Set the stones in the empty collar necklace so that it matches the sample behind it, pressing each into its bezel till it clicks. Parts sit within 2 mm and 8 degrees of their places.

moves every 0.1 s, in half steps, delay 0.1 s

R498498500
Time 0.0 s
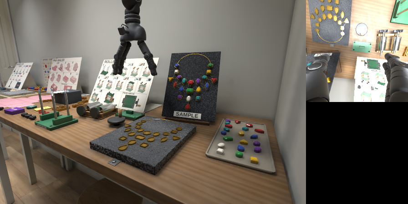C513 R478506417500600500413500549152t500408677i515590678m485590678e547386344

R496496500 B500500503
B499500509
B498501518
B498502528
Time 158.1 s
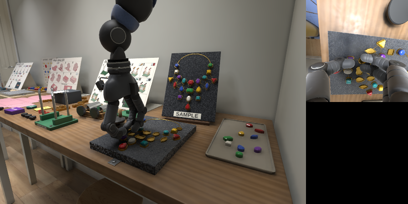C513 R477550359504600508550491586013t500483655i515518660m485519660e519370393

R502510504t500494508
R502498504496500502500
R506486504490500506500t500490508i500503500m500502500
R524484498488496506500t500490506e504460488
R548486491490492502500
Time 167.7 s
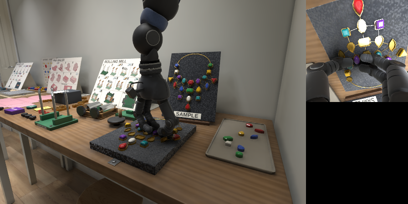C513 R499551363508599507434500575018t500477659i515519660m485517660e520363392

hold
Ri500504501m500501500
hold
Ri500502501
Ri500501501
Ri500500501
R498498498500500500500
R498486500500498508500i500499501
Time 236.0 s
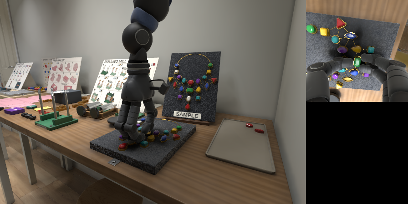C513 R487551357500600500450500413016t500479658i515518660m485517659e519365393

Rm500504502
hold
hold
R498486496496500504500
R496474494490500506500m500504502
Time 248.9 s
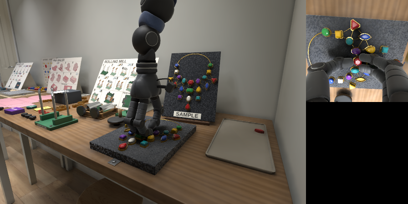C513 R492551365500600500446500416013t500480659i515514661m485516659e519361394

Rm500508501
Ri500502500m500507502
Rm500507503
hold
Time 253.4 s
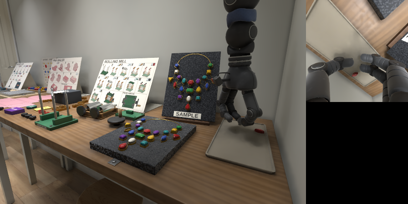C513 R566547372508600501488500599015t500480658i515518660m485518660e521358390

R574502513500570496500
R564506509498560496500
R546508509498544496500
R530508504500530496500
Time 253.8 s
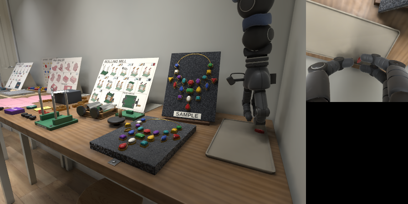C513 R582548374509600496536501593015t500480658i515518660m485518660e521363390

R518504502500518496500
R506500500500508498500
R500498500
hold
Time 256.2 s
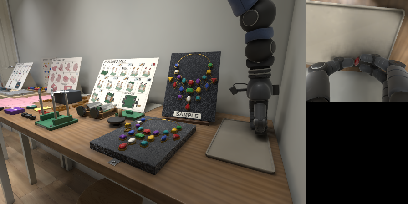C513 R585556375509599495551500586015t500480658i515518660m485518660e520374391

Rt500504500i500496500m500496500
Rt500505500i500495500m500495500
Rt500505500m500495500
Rt500504500i500495500m500495500
Rt500503500i500495500m500495500
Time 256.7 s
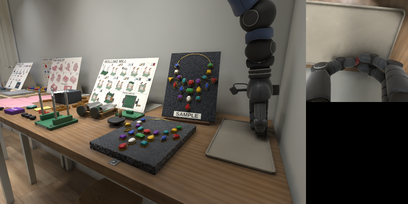C513 R585556375509599495551500586006t500485658i515513660m485513660e520374391

Rt500500501i500495500m500495500
Rt500501499i500499499m500499499
Rt500504497i500498498m500497498
Rt500506495i500497496m500496496
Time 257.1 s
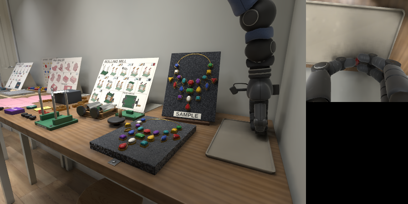C513 R585556375509599495551500586004t500485659i515511661m485511661e520374391

Ri500496497
Rt500507497i500494497m500494497
Rt500506497
hold
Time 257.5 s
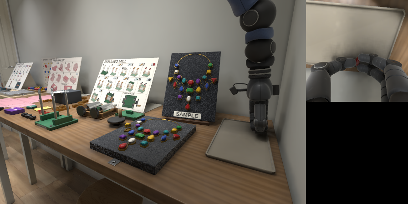C513 R585556375509599495551500586003t500486658i515512660m485512660e520374391

hold
hold
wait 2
R498486500
R496476498500498500500
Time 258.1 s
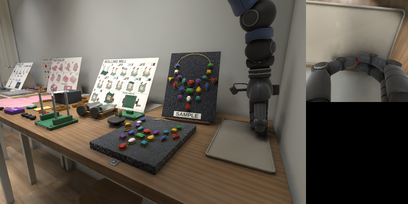C513 R585556375509599495551500586003t500486658i515512660m485512661e520374391

R480468488500490500500
R456464475500480500500
R426464473500468500500
R402468477500456500500
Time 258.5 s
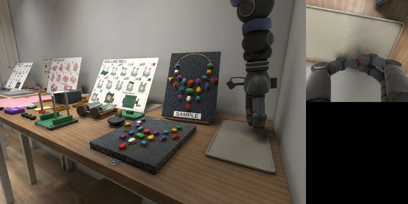C513 R579550372510599496541499591003t500486658i515512660m485512661e521366390

R386480484498450500500
R380492488498448500500
R376500492500448502500
R378500496500448502500e502490494
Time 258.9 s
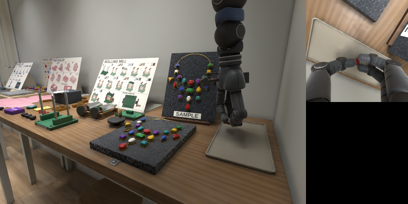C513 R555546368512599500505500600003t500486658i515512660m485512661e520355389

R376498500500446502500e502496496
R376498500500446502500
R376498498498448500500
R374500502500448500500
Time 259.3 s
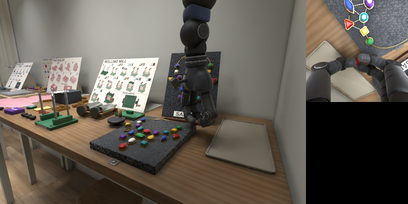C513 R529546368511599504466500594003t500486658i515512660m485512661e520353389

R378498504500448502500
R378498504500446502500
R376500504500446500500
R378500504500448500500t500506498m500493496
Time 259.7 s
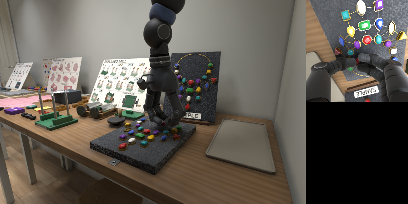C513 R502546369508599508432500574003t500486658i515512660m485512661e520355390

R392498504500454500500
R406500503500460502500
R430502503500470502500
R452502501500480502500
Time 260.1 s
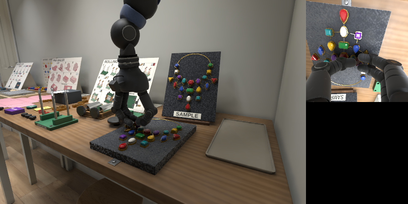C513 R481547370505599510412500548003t500486659i515512660m485512661e520362392

R472500502500488500500
R484498500500494500500
R494498498
hold
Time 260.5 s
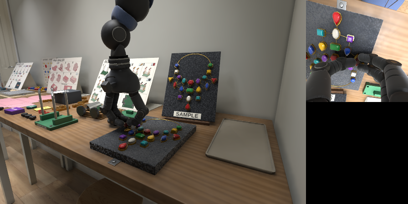C513 R475547370505599510409500541003t500486659i515512660m485512661e520364393

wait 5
R500498498
hold
hold
hold
R500504496500498500500
R500510496500496500500
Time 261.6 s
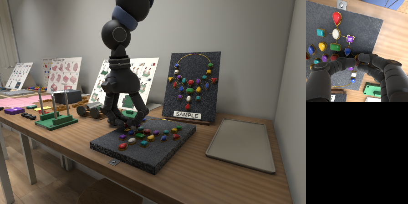C513 R476547370504599510409500541003t500486659i515512660m485512661e520365393

R500512498
R500512498
R500510498
R498508498t500504498i500495497m500494496
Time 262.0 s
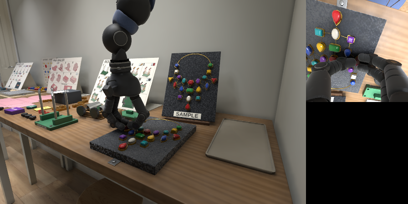C513 R476550370504599510408500539003t500486659i515512660m485512661e519367393

Rt500501499i500498499m500498499
Rt500499500i500501500m500501500
Rt500498500i500503500m500503500
Rt500497500i500504500m500504500
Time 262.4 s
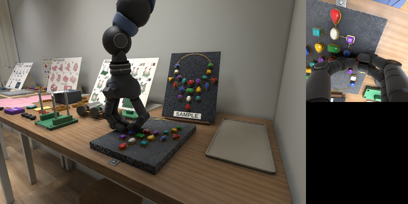C513 R476551370504599510408500539004t500486658i515512660m485512660e519368393

Rt500495500i500506501m500505500
Rt500494501i500507501m500505500
Rt500494501
Rt500495501i500502500m500504500
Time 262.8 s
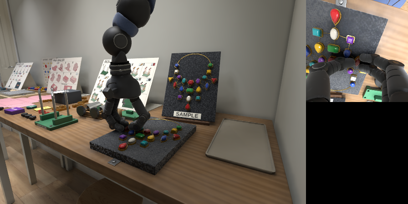C513 R476551370504599510408500539011t500482658i515517660m485516660e519368393

hold
Rt500496502i500499500m500503501
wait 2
R498486498498500508500t500497503
R494474502496498516500
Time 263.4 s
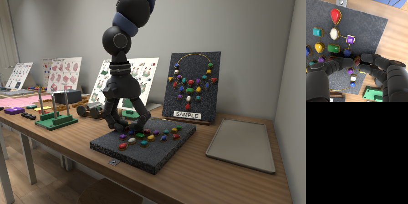C513 R476551370505599510408500539016t500480657i515518660m485517659e519368393

R482476510494498520500t500500501
R472488516492500518500t500503499m500499500
R478502512494500512500
R490508506498500506500
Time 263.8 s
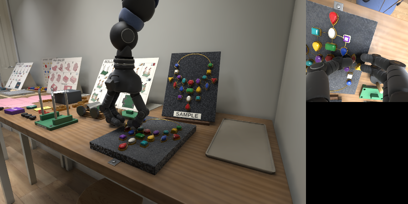C513 R473547371494600506408492538019t500478660i515518660m485520660e520362392

R498514500
R498516498
R498516498
R498516500t500497504
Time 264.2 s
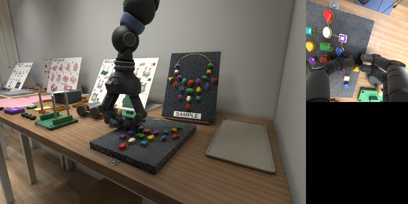C513 R471549373491599504408490539014t500482656i515518660m485518660e519363392

hold
Rt500495506
Rt500494507
Rt500494508
R494510500500500500500t500487509i500505500m500505500
R492498502496500492500t500476509i500513500m500514500
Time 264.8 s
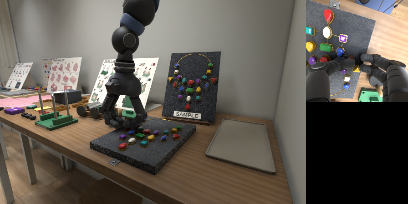C513 R472550372491600504408490539012t500484654i515518660m485518660e519364393

R494484500494500484500t500468509i500517501m500517501
R508472494496500486500t500468507i500513501
R518462484498500494500
R530442474t500503498e504436480
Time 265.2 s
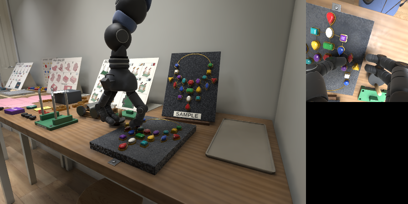C513 R472547372500600500408499539055t500456663i515533661m485533661e519362392

R538424467t500512496e504414470
R545414463t500513496
R547412461t500507498
R543420465
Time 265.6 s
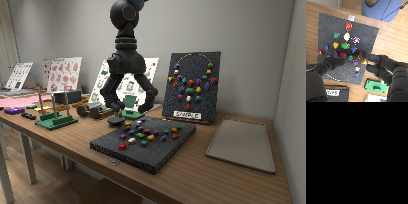C513 R480532367500600500408500539053t500460661i515535661m485536661e520345387

R536432473
R526450478t500501500
R518466484
R508480490
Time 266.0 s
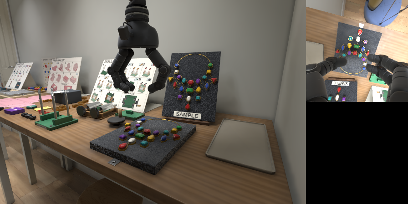C513 R487519361500600500408500539051t500463660i515535661m485536661e517328383

R504488494
hold
R498498498
hold
